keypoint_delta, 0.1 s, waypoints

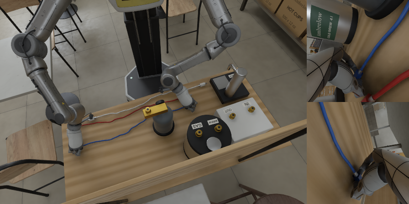R -498 912 206, -53 82 -21, 36 0 -93, 5, tips 17 35 121, 19 65 122, 7 47 71, -11 44 63. L 152 912 451, 54 82 20, -34 0 94, 5, tips 17 -35 121, 19 -66 121, 7 -47 71, -11 -44 63. Base. Camera 917, -7 88 46, 100 8 0

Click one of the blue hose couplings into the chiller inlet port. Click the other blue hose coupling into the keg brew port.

R500500499501499498498499506t501519493i503484493m500501497r500502497 L501499500500501495497501504t501486496i502511496m500499497r500498497
